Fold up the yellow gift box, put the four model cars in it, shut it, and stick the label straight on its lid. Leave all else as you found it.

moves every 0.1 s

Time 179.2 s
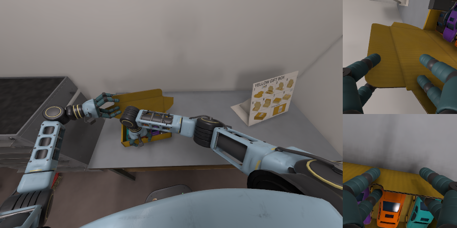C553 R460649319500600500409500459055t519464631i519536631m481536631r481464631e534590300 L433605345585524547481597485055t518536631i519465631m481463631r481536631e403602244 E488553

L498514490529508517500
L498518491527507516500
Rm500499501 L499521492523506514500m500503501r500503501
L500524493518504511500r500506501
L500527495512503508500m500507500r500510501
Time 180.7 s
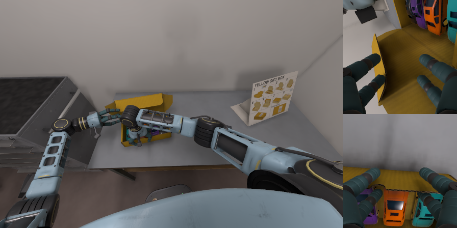C553 R460646319498600500404498471055t519464631i519536631m481536631r481464631e536591300 L429622341584525547461590521055t518536631i519465631m481471631r481536631e405605242 E488553

R552458504495512521500 L478487490490499498500m500510498
R570466508494510531500 L479485490490499498500m500501499
R581474513493510538500 L478484490490498498500m500488501
R583477517493509541500m500500501 L477483491490499498500m500486502
R573474530494507540500 L477484497489500498500m500488501
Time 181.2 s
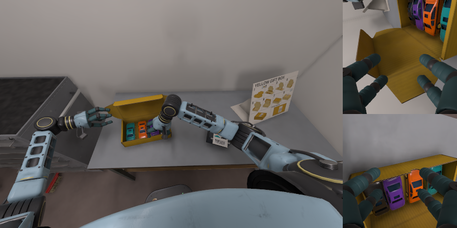C553 R484632322458591495410458488055t519464631i519536631m481536631r481464631e576598295 L419617337584529545464593508055t518536631i519465631m481471630r481536631e399601240 E488553

R560471545495504538500 L478485505488501497500m500493501
R546468560496502536500 L481488513488501497500
R538467569497501534500 L484489518489502498500
R533466572497501534500 L486490521489502498500
R530466572498501532500 L488490521490503498500
